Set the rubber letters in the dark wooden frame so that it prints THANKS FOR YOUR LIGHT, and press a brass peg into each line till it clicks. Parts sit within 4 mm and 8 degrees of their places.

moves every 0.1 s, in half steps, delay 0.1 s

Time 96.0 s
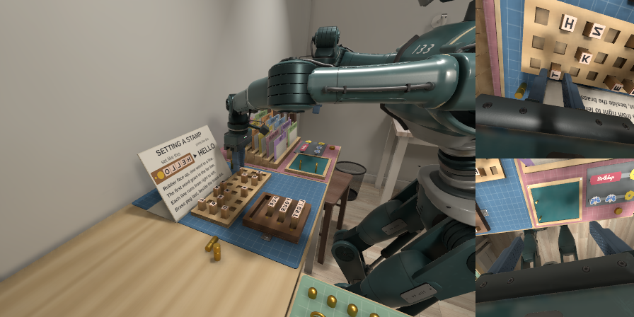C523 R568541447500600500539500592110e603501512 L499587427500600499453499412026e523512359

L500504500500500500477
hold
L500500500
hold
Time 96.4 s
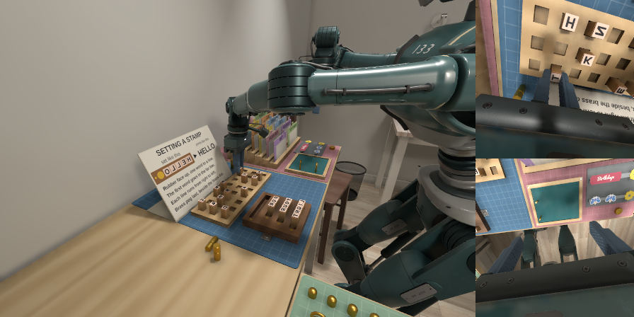C523 R568541447500600500539500592110e603501512 L499589427500600499453499412015e523513360

L500496500
L500474500
L502452496500498500500
L506440481500480500500e490458469
L514446462500458500500e491456453
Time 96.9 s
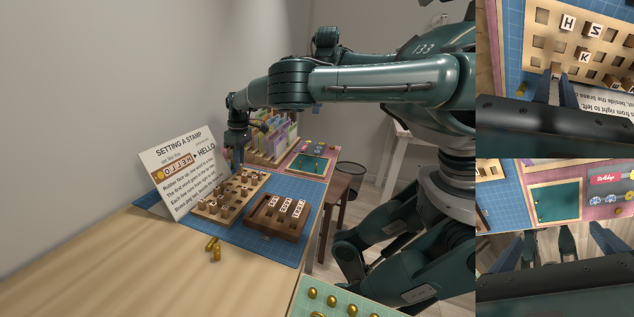C523 R568541447500600500539500592110e603501512 L499584427500600500453499412015e523510358

L519466439500432500500e490464431
L526488423500412500500
L529498414500402500500
L530500412500398498500
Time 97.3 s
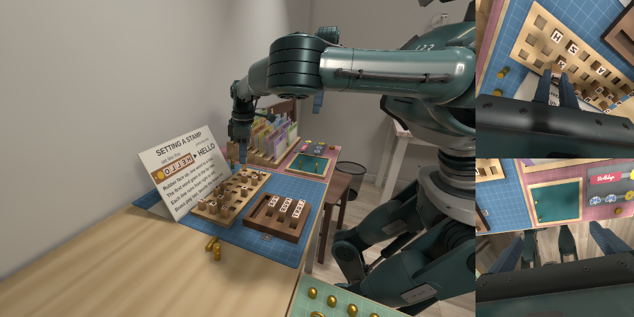C523 R568541447500600500539500592110e603501512 L503576415499600500497500400015e521502345

L530502412500398498500
L529504414500400498500
L532512426500410500500e514490430
L537524439498424500500
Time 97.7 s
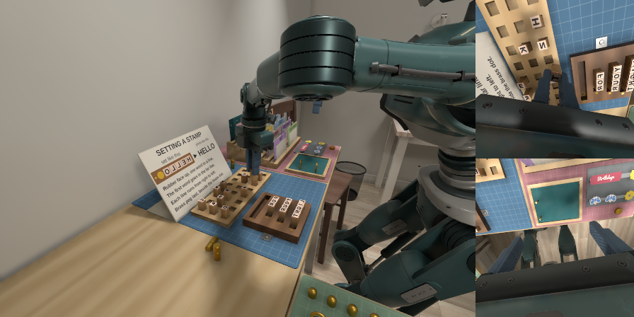C523 R568541447500600500539500592110e603501512 L510576397499600500566501424015e523500325

L536532462498454500500
L532536478
L519524492
hold
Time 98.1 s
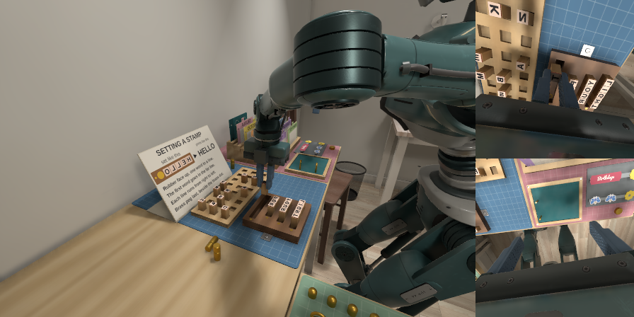C523 R568541447500600500539500592110e603501512 L517582387499600500588501453015e525501318

hold
L500500500
hold
L500504502
L500508502
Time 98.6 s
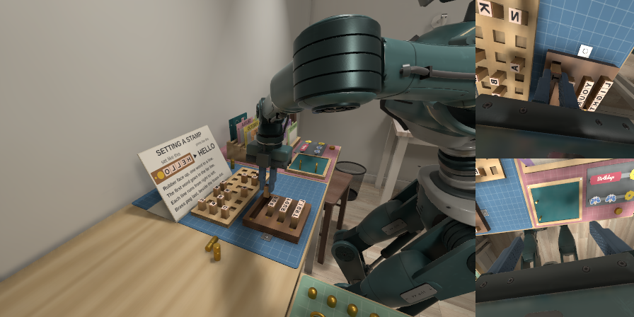C523 R568541447500600500539500592110e603501512 L518584387499600500588501452015e525502317

L500512502
L500512502
L500512502
L500510502
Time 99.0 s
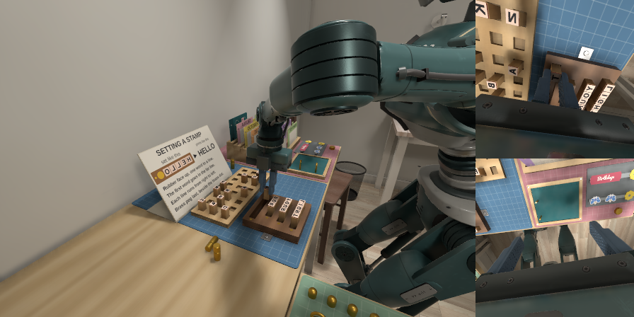C523 R568541447500600500539500592110e603501512 L518586388499600499588500452015e524503318

L500510502
L500510500
L500510500
L500508500502498498500
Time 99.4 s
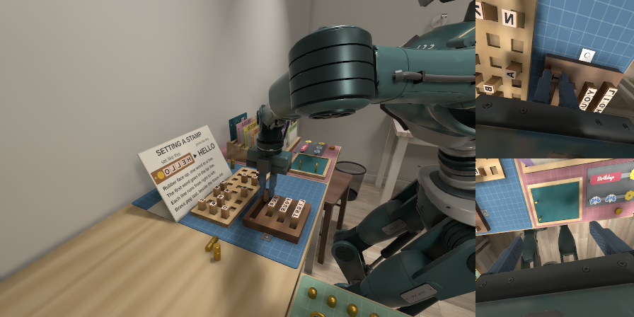C523 R568541447500600500539500592110e603501512 L519588388499600499588501452015e524504319

hold
L500502502500500500500
hold
hold
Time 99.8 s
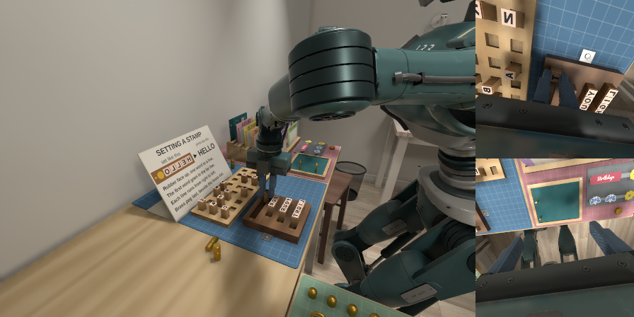C523 R568541447500600500539500592110e603501512 L519589388500600500588500453015e524504319

L500500500
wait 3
L500500500500500500510
L500500500500500500508
hold
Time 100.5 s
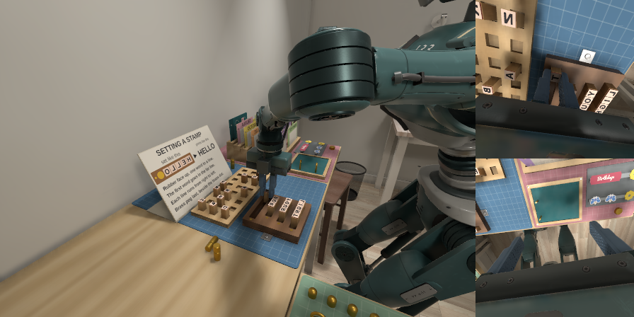C523 R568541447500600500539500592110e603501512 L519589388500600500588500453019e524504319

hold
hold
L500486500
L500468502
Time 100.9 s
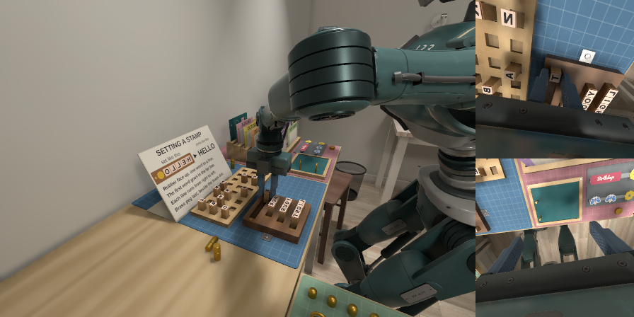C523 R568541447500600500539500592110e603501512 L519589388500600500588500453023e524504319

L496460521
L495464547
L494476571
L491492585500500500503
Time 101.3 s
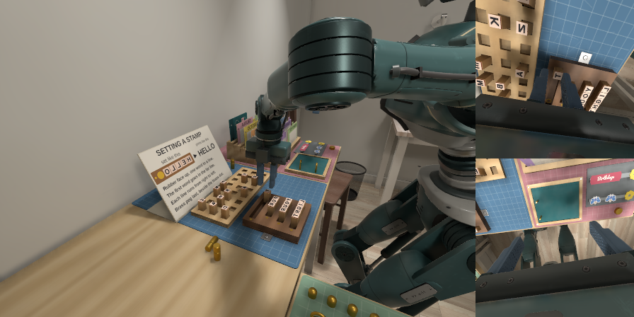C523 R568541447500600500539500592110e603501512 L518581392500600500588500453023e523501322

L492500589
L492502589
L494510569
L495522545
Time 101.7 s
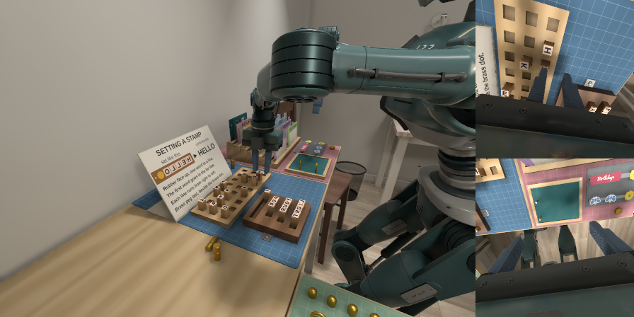C523 R568541447500600500539500592110e603501512 L516580411500600500588500453026e521503340

L496520523
hold
hold
hold
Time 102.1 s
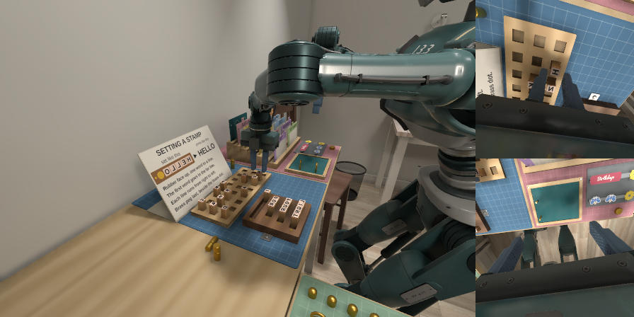C523 R568541447500600500539500592110e603501512 L515584417499600500588500453026e521505346

L500510498
L500522498
L500526500
L500522500
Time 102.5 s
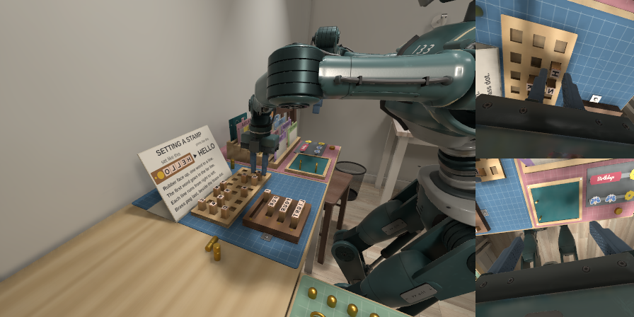C523 R568541447500600500539500592110e603501512 L515587417499600500588501453026e521506346

L500512500
hold
hold
L500500500500500500497
L500500500500500500497
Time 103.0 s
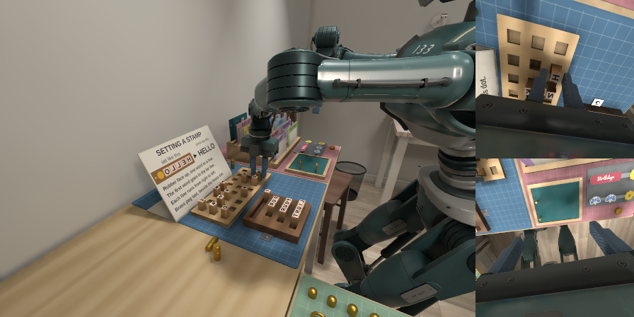C523 R568541447500600500539500592110e603501512 L515589417499600500588501453026e521508347

L500502500500500500477e498496504
Le500494504
L500500500
hold
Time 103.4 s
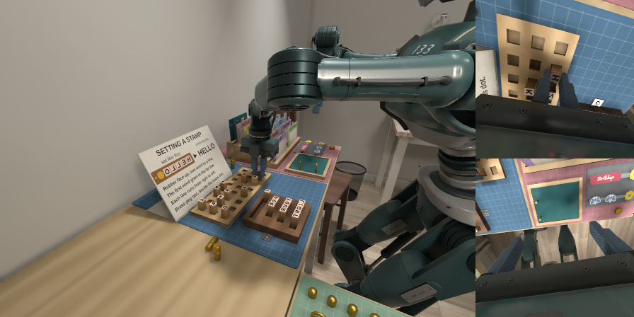C523 R568541447500600500539500592110e603501512 L515589417499600500588501453015e521507347

L500486500
L500464500
L499444490
L497436472
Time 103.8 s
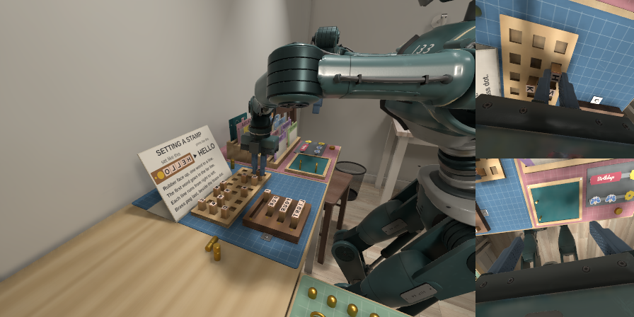C523 R568541447500600500539500592110e603501512 L515585417499600500588501453015e521505346

L494448444
L493476418
L491496400
L490502396
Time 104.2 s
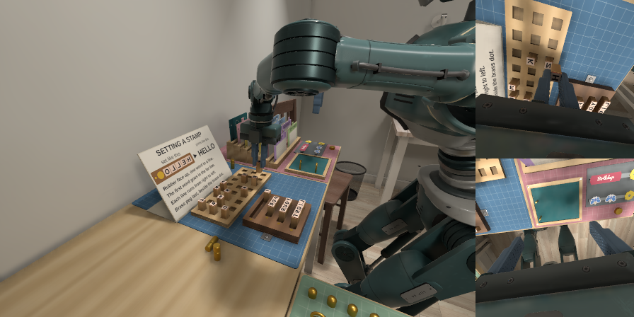C523 R568541447500600500539500592110e603501512 L514575406499600500588501453015e522500334

L493508404e520494411
L501518417
L510530447
L518540480
